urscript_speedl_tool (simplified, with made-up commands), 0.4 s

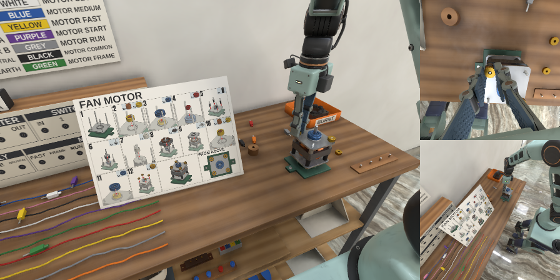R 239 358 534, 0 100 0, 78 0 62, 17. Base. Camera 489, -3 59 81, 100 6 0

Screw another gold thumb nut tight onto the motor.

speedl(in_tool([0.000, 0.000, 0.000, 0.00, 0.01, 0.38]), a=5)
rq_move(195)
set_base([0.000, 0.000, 0.000])
